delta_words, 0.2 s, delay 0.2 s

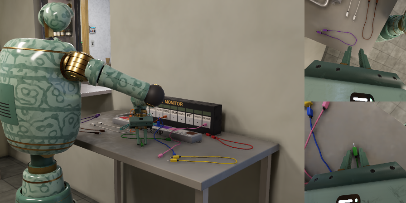R -49 473 1558, 6 87 -49, -99 0 -13, 23. L -512 228 2008, 25 96 -15, -52 0 -85, 23. Base. Camera 1311, 0 18 98, 100 0 0

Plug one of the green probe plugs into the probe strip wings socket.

R down 5 tipaway 0 close 23 L right 0 B500500500
